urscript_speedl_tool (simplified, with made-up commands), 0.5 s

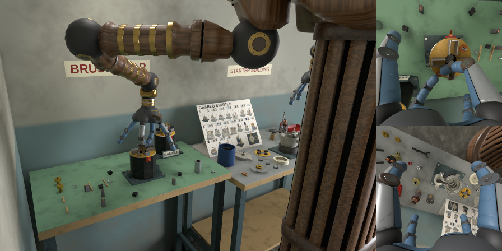R 702 313 1469, 0 100 0, -99 0 -16, 195, tips 0 -110 179, 109 0 179, 0 109 179, -109 0 179. L -172 448 1080, -4 99 -13, -21 -14 -97, 12, tips 0 16 165, 122 0 175, 0 -16 163, -129 0 171. Base. Camera 1373, 1 31 95, 100 -3 0

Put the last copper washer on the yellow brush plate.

right: speedl(in_tool([0.000, 0.000, 0.000, 0.00, 0.00, 0.00]), a=5)
right: rq_move(0)
right: set_thumb([0.000, 0.000, 0.000])
right: set_index([0.000, 0.000, 0.000])
right: set_middle([0.000, 0.000, 0.000])
right: set_ring([0.000, 0.000, 0.000])
left: speedl(in_tool([0.000, -0.001, 0.000, 0.00, 0.00, 0.00]), a=5)
left: rq_move(230)
left: set_thumb([0.000, 0.012, 0.005])
left: set_index([0.000, 0.000, 0.000])
left: set_middle([0.000, -0.012, 0.005])
left: set_ring([0.000, 0.000, 0.000])
set_base([0.000, 0.000, 0.000])
